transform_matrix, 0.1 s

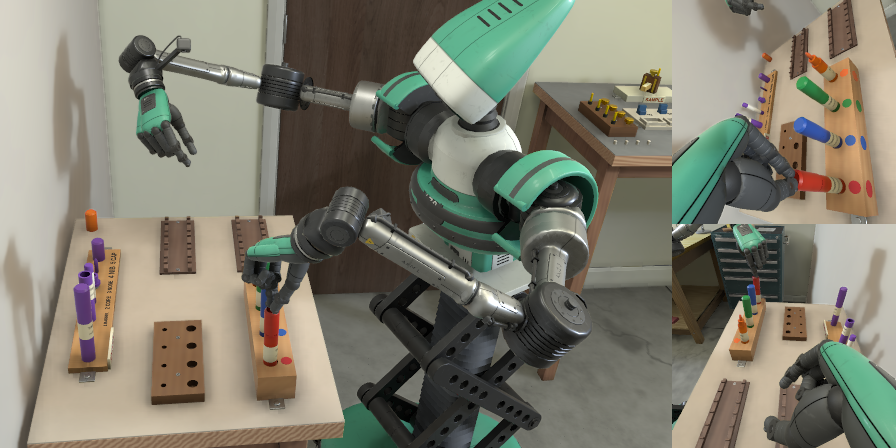R 530 -270 186, -48 31 -82, 53 85 0, 21, tips 15 22 124, 15 72 126, 7 43 74, -10 40 66, -22 39 60. L 555 187 158, 20 4 -98, -23 97 -1, 0, tips 15 -39 125, 17 -52 126, 7 -44 74, -10 -41 66, -21 -39 60. Base. Camera 956 1001 843, -45 -73 -51, -88 47 9
right matrix: -0.695 0.532 -0.483 0.530 0.435 0.846 0.306 -0.270 0.572 0.003 -0.820 0.186; gripper: 0.021; thumb: 0.015 0.022 0.124; index: 0.015 0.072 0.126; middle: 0.007 0.043 0.074; ring: -0.010 0.040 0.066; little: -0.022 0.039 0.060
left matrix: -0.952 -0.229 0.203 0.555 -0.226 0.973 0.038 0.187 -0.206 -0.010 -0.978 0.158; gripper: 0.000; thumb: 0.015 -0.039 0.125; index: 0.017 -0.052 0.126; middle: 0.007 -0.044 0.074; ring: -0.010 -0.041 0.066; little: -0.021 -0.039 0.060
base: 0.000 0.000 0.000

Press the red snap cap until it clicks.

right matrix: -0.695 0.532 -0.483 0.530 0.435 0.846 0.307 -0.270 0.572 0.003 -0.820 0.186; index: 0.016 0.073 0.125; ring: -0.010 0.040 0.065; little: -0.021 0.039 0.060
left matrix: -0.953 -0.228 0.199 0.554 -0.225 0.974 0.040 0.187 -0.203 -0.007 -0.979 0.143; thumb: 0.016 -0.046 0.122; index: 0.018 -0.043 0.123; middle: 0.007 -0.044 0.072; ring: -0.010 -0.041 0.064; little: -0.020 -0.039 0.057
